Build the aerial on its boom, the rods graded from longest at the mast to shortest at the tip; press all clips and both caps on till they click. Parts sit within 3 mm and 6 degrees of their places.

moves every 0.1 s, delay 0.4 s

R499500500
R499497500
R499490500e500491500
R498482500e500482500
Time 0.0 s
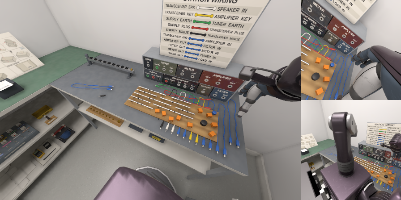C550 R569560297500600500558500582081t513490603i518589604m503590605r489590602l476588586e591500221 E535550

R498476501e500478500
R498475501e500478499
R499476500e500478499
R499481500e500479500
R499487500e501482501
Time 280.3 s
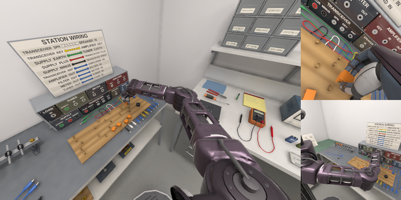C542 R457620375500600500433500575018t513524604i519555605m505554605r492534548l482534544e535572327 E472542

R483499494501511500500r499501499
R489499495501507500500
hold
hold
hold
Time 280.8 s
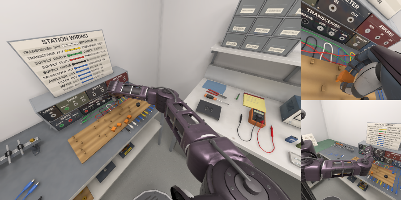C542 R442617372500600500462500592018t513524604i519555605m505554605r492535548l482535543e516571325 E472542

hold
hold
R499501499
hold
hold
hold
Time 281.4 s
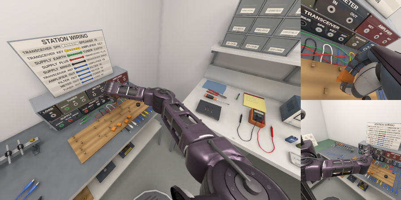C542 R441617371500600501466499594018t513524604i519555605m505554605r491535547l482535543e513571325 E472542

B500503502
B501510509
R498499498 B503520518
B504531527
B505541536
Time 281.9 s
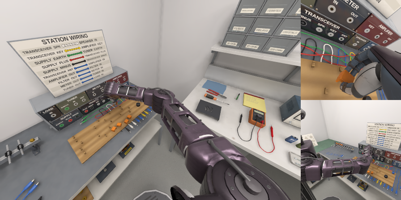C542 R440618371500600500466499594018t513524604i519555605m505554605r491535547l482535543e513571324 E472542

B505550543
B506555548
B506560553
B506563556
B506565558
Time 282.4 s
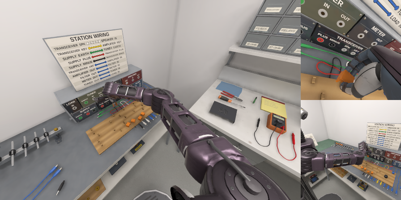C542 R439618371500600500466500594018t513524604i519555605m505554605r491535547l482535543e515571325 E472542

B506565557
B506562555
B505558551
B505553546
B505546540
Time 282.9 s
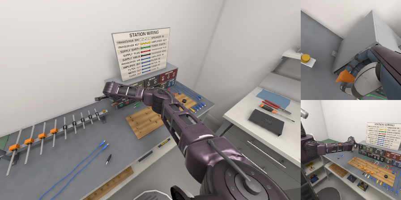C542 R440618371500600500466500594018t513524604i519555605m505554605r491535547l482535543e518571325 E472542

B504535532
B503526524
B502516514
hold
hold
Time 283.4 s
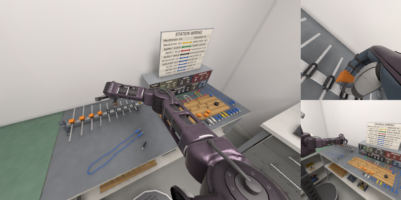C542 R441618371500600501466499594018t513524604i519555605m505554605r491535547l482535543e517571325 E472542

hold
hold
hold
hold
hold
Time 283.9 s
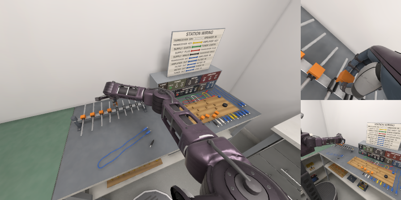C542 R440618371500600501466499594018t513524604i519555605m505554605r491535547l482535543e512571324 E472542

hold
R500503498500498500500
R499507497500497500500
R500509498
R500508499500499500500
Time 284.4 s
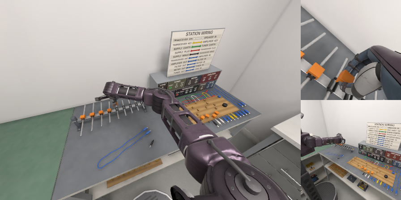C542 R440618371500600501466499594018t513524604i519555605m505554605r491535547l482535543e512571324 E472542

R500509498
R499510498
R499509499
R499507499
R500507499
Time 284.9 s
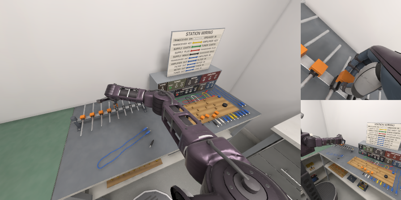C542 R440622371500600500463500593018t513524604i519555605m505554605r491535547l482535543e513573324 E472542

R500507498
R500505498
R500504499
R500502499
Rt499508498i500496499m501494498r500501500
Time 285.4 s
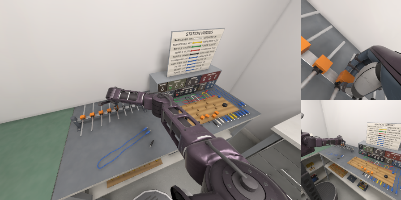C542 R440627371500600500463500593018t513524604i519555605m505554605r491535547l482535543e512575323 E472542

hold
hold
hold
hold
R500499499
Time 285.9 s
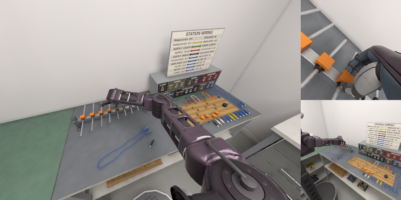C542 R441628371500600500463500593018t512524604i520555605m506554605r491536547l482535543e512577323 E472542

hold
hold
Rt500504499i500498499m500497499
Rt500501500i500500501m500499500
Rt500498500i500502500m500502500
Rt500497500i500504500m500504500
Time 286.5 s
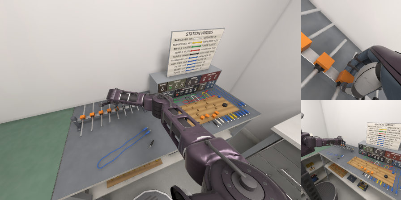C542 R441628371500600500463500593018t512524604i520554605m506554605r491536547l482535543e512577323 E472542

hold
Ri500501500m500503500r500500501l500500501
Ri500501500r500498503l500500502
Rm499501500r500497503l500499502
R500496499r500498504l501498505
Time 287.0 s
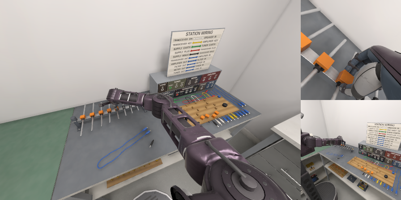C542 R441628371500600500463500593024t513521604i520557605m506557605r491536547l482535543e512576323 E472542

R500490499r500500505l500499503
R500488498l500500503
R500492498
Rr500500502l501499502
Rl500500501
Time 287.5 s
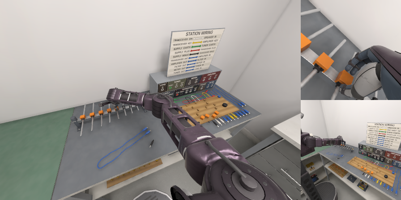C542 R441627371500600500463500593027t512520604i520559605m505559605r492533551l482533547e512576323 E472542

Rt500505500i500496500m500495500l500500501
hold
Rt500505500i500496500m500495500
Rt500504500i500496500m500495500
Rt500504500i500496500m500495500
Rt500504500i500496500m500495500
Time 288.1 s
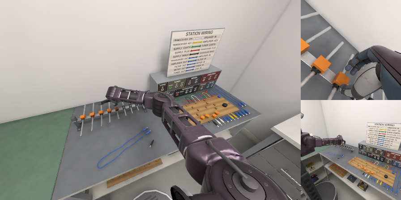C542 R441625371500600500463500593025t513521604i520558605m505558605r492534556l482533550e513575324 E472542

Rt500504500i500496500m500495500
Rt500504500i500496500m500495500
Rt500504500i500495500m500494500
Rt500504500i500495500m500495500
Rt500505500i500495500
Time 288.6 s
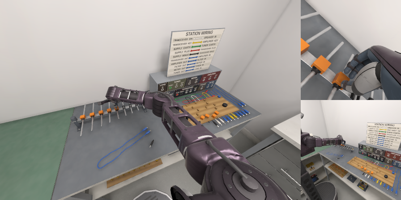C542 R441625371500600500463500593010t513528604i520551605m505550605r492534556l482533550e513575324 E472542

R500502499t500502500i500498500m500499499
R500504499t500506498i499497499m500497498r500500499l501500499
R500506498t501510496i499496498m499495497r500500497l501500498
R500507498
R500509499l501500498
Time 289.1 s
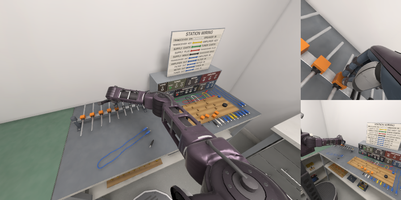C542 R441625371500600500463500593000t513534605i520545605m505542606r492534556l482533550e513575324 E472542

R499511500r500500498l500500498
R499514500r500500498
R500516501i499497499r500500498l500500498
Rr500500498
hold
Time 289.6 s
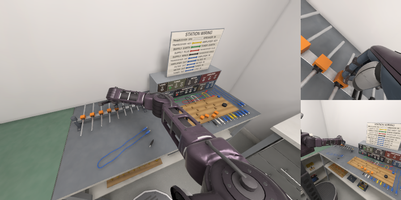C542 R440626372499600501463499593000t513536604i520543605m505541605r492534553l483533548e512576324 E472542

Rr500500498l500501498
hold
R499513501
R499502501r500501499l500501499
R502488502500499499500
R514477506500496499500e521485508
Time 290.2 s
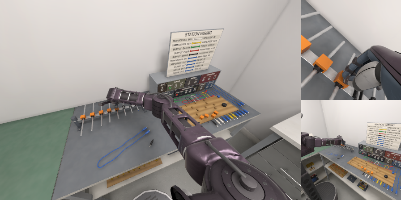C542 R440626372499600501463499593000t513536604i520542605m504541604r492534549l482534544e512576325 E472542

R530474508500491500500t501507498r500501499e535484511
R546482510500486500500t500500499i500502500m501503500r500500501l500500501e550491509
R556493512500484500500t500488501i501512501m501514501l501498503e557496505
R559499512500483500500t500480501i500518501m501520501r500499505l501498506
R556500509500483500500t500481501i500517500m500517500
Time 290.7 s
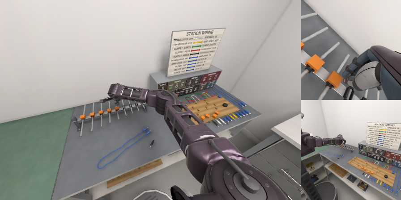C542 R445620373500600500459500591000t513537604i520543605m504541605r492535548l482535543e517573325 E472542

R550499505500484500500m500510500
R545499503500486500500r500500502
R537500501500488500500l500500501
R531500500500490499500r500500502
R523499499500493499500
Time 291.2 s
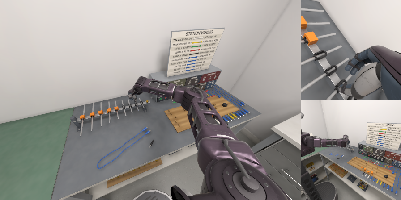C542 R474617379500600501434499575030t513518605i520561605m505561605r492534553l482533549e544570326 E472542

R518499498500495500500
R510500498500497500500
hold
hold
hold
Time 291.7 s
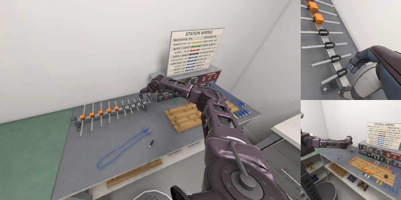C542 R491617379500600501421499561036t513515605i520563605m505563605r492534555l482533550e559570322 E472542

R499499499
B500499499
B501497493
B503492482
B505487469
B506482457
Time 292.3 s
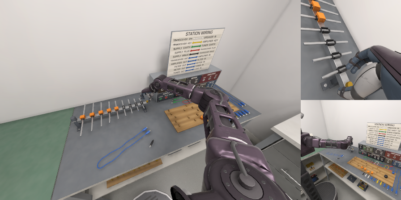C542 R493617379500600501420500560036t513515605i520563605m505563605r492534555l482533550e562570322 E472542

B507477446
B508473438
B509471432
B509469428
B509468426
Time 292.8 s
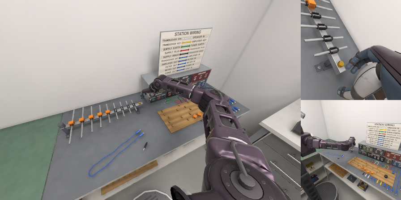C542 R493617379500600501420500560036t513515605i520563605m505563605r492534555l482533550e562570322 E472542

B509468426
B509470430
B508473437
B507477445
B506481454
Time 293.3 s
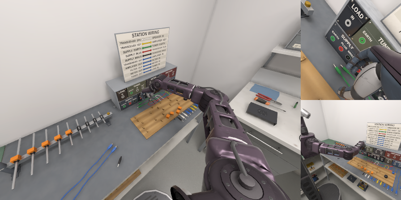C542 R493617379500600500420500560036t513515605i520563605m505563605r492534555l482533550e562570321 E472542

B505485466
B503490478
B501496490
hold
hold
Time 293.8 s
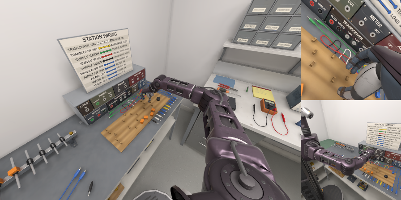C542 R492617379500600500420499560036t513515605i520563605m505563605r492534555l482533550e561570321 E472542

hold
hold
hold
hold
hold
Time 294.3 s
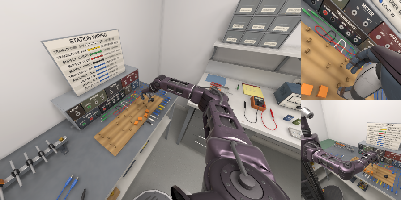C542 R493617379500600501420500560036t513515605i520563605m505563605r492534555l482533550e562570322 E472542

R501506498500493500500
R502514497500486500500
R503526497500482500500
R503534496500482500500
R502533497500488500500
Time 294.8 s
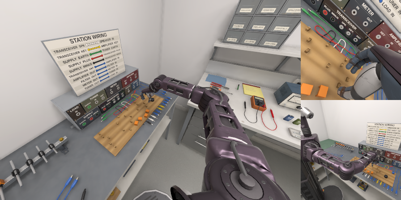C542 R493617379500600500420500560036t513515605i520563605m505563605r492534555l482533550e561570322 E472542

R500527498501494499500
R500515499
R500505498
R500500498500500500500
R500499499
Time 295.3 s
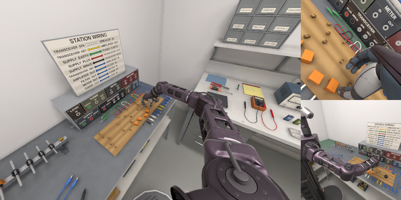C542 R494631378499600500407499536036t513515605i520563605m505563605r492534555l482533550e558577321 E472542

hold
R499499499
R499505499
R499511499
R500513499
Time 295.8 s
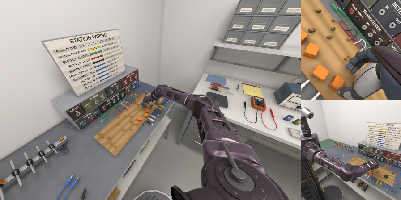C542 R494636378500600500406500535036t513515605i520563605m505563605r492534555l482533550e557579321 E472542

R500513498
R500512498
R499509499t500506500i500495500m500495500
R499506499
R500504499t500505500m500495500
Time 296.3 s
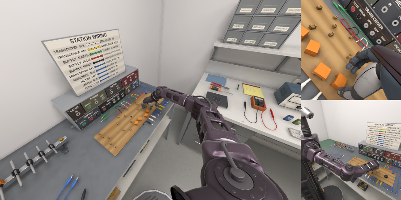C542 R494639378500600500406500535036t513515605i520563605m505563605r492534555l482533550e556581321 E472542

Rt500505500i500496500m500495500
Rt500505500i500496500m500495500
Rt499500500i500498500m500500499
Rt500505499m500498499
Rt501510497i499497499m500496498r500500498l500500498
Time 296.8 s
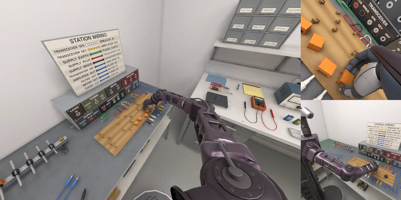C542 R494644378500600500406500535026t513520605i520559605m505558605r492534555l482533550e554583320 E472542

hold
R499498499t501510498i499495499m499494499r500500497l501500498
R499489498l501500498
R499479498r500500498
R500469499r500500498l500500498e509483503
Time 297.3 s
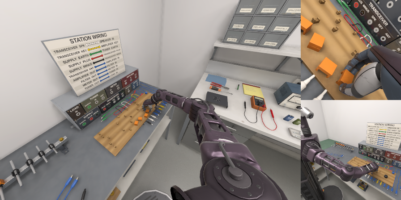C542 R494644378500600500406500535023t513522605i520557605m506557605r492534555l482533549e554583320 E472542

R500460499e510479504
R499452498499499500500m500495498r500500498l500500498e509478503
R498449496500496500500e507479503
R493466491500486500500e498489503
R489485486500476500500t500510497r499501498l500501499e488496506
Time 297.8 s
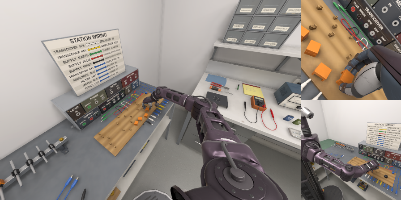C542 R494636378500600501406500535022t513522605i520557605m505556606r492534551l483533546e556579321 E472542

R488496486499474500500
R489499487500476500500
R491499488500480500500
R493499490500484500500
R495499492500487500500r500501499l500501499
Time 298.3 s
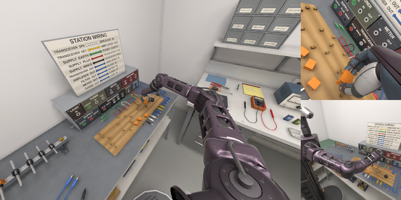C542 R492617375500600501401500516022t513522605i520557605m505556606r492534549l482533544e557571323 E472542

R496500494500491500500
R498500496500495500500
R499499498
hold
hold
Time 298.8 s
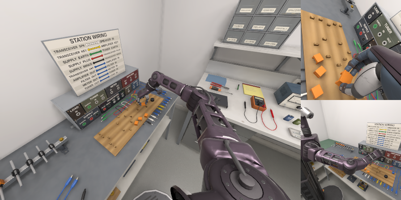C542 R488617370500600500402500481022t513522604i520557605m505556606r491535547l482534543e550572325 E472542

hold
B500503506
B500509517
B500516530
B500522540
B500527550
